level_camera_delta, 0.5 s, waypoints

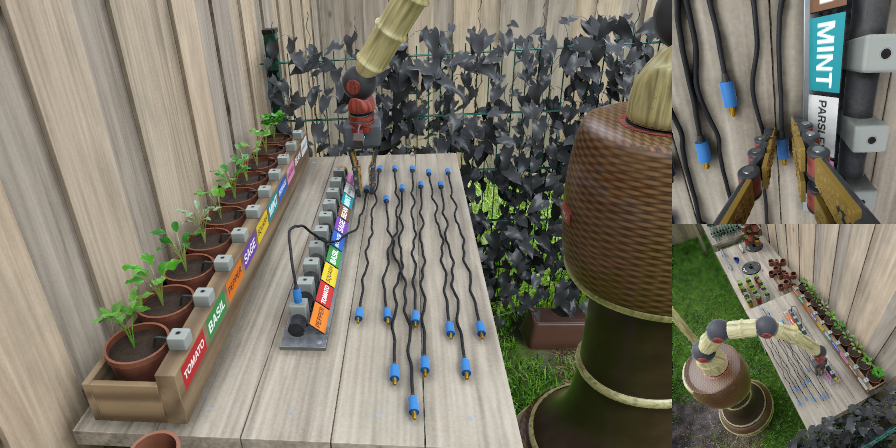R 36 558 1302, 0 100 7, -99 0 11, 18. Base. Camera 579, -3 45 89, 100 7 0

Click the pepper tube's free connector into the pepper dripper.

R501502500500500499482 B500500500
